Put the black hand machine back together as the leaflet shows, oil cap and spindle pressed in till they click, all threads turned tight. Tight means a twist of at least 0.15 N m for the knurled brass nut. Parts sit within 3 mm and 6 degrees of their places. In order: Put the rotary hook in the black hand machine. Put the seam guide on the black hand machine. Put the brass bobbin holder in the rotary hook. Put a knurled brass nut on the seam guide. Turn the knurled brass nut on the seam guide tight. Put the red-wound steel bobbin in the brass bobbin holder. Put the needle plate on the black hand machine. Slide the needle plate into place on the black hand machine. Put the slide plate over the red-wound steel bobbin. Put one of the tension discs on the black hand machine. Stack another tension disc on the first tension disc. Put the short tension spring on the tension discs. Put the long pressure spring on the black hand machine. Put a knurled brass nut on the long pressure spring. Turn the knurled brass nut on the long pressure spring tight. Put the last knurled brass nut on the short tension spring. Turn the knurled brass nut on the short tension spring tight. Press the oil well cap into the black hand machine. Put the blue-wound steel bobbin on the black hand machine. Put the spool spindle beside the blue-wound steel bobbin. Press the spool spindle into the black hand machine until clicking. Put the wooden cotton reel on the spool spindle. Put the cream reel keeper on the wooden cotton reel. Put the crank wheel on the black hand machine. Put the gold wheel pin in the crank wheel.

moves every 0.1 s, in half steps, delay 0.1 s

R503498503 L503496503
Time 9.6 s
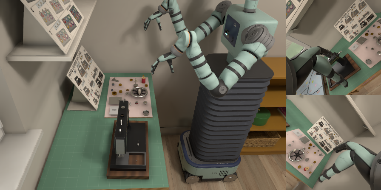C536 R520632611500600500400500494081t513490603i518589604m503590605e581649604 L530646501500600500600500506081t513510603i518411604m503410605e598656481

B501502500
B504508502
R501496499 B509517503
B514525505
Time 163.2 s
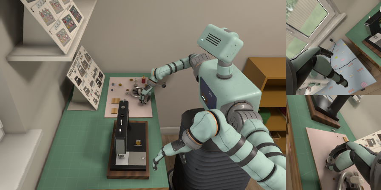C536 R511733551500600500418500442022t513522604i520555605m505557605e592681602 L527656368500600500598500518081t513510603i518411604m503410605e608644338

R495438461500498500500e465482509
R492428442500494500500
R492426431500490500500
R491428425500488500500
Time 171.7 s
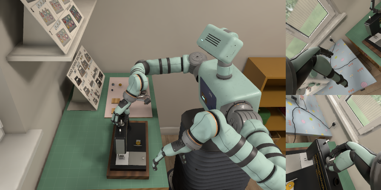C536 R481681443500600500418500442026t513520604i520557605m506558605e504657529 L527656368500600500598500518081t513510603i518411604m503410605e608644338

R502464504t500490500i500512500m500511500
R501460514500498500500t500491500
R499462528500494500500
R495470557500492500500
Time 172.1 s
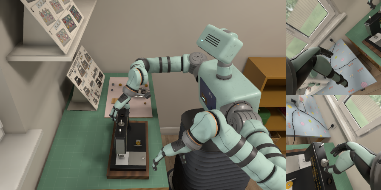C536 R481673444500600500419500442045t513511604i520568605m506569605e504653528 L527656368500600500598500518081t513510603i518411604m503410605e608644338

R492480581500490500500
R492492597500486500500
R492502602500486500500
R494510604500486500500e527532590
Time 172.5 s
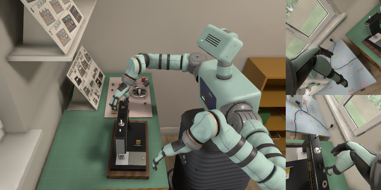C536 R479669459500600500424500436049t513508604i520570605m506570605e505653543 L527656368500600500598500518081t513510603i518411604m503410605e608644338

R496514604501486499500e535534587
R496520604501486499500e541530587
R498524602501486499500e546528584
R498528602501486499500e551530578
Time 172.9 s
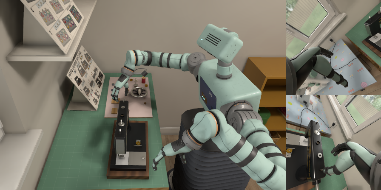C536 R478672482499600500431499428049t513508604i520570605m506570605e513660563 L527656368500600500598500518081t513510603i518411604m503410605e608644338

R499530601501486499500
R500536602501486499500
R500538599501486499500
R502538598501484499500e560524553
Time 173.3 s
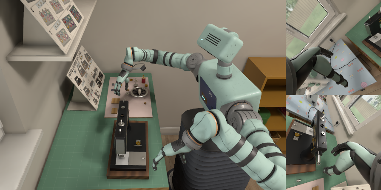C536 R478680503500600500439500421049t513508604i520570605m506570605e526665580 L527656368500600500598500518081t513510603i518411604m503410605e608644338

R503540596500484500500e559526545
R503544593500486500500e558524538
R503546593503486500500e553522531
R503548593503484500500e547522523
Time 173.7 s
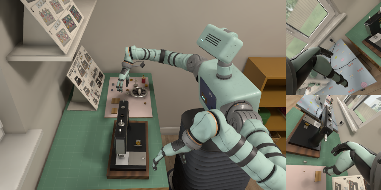C536 R478689524500600499449499414049t513508604i520570605m506570605e539670591 L527656368500600500598500518081t513510603i518411604m503410605e608644338

R504550592501484499500e544524517
R504552589501484499500
R505556588503482500500
R507558586503482500500
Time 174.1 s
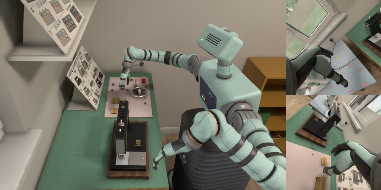C536 R479700544500600499459499409049t513508604i520570605m506570605e550675595 L527656368500600500598500518081t513510603i518411604m503410605e608644338

R505560585501484499500
R505560579501484499500
R504560573501486499500
R505556563503488500500
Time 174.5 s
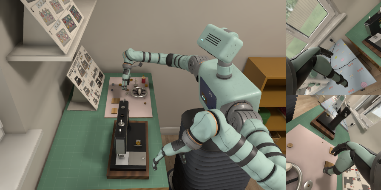C536 R480713562500600499472499404049t513508604i520570605m506570605e554680596 L527656368500600500598500518081t513510603i518411604m503410605e608644338

R506552551503488500500
R504544535503490500500
R503536524501492501500
R504526514
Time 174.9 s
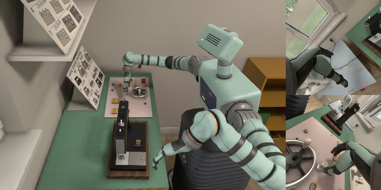C536 R480724574500600500480500402049t513508604i520570605m506570605e554683594 L527656368500600500598500518081t513510603i518411604m503410605e608644338

R503516505501498499500
R501508501
hold
hold
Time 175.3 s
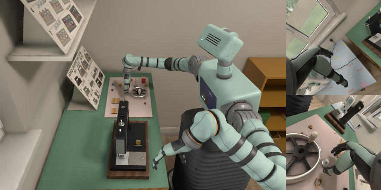C536 R480729575501600500483500401049t513508604i520570605m506570605e553685593 L527656368500600500598500518081t513510603i518411604m503410605e608644338

R503496500
hold
hold
R501496499
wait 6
R501510501t500507500i500495500m500495500
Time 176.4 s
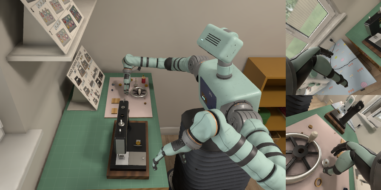C536 R480729575501600500483500402049t513508604i520570605m506570605e553685593 L527656368500600500598500518081t513510603i518411604m503410605e608644338

R500522503
R500522503i500495500m500495500
R501518501t500504500i500495500m500495500
R503514500t500501500i500500501m500499500e498516490
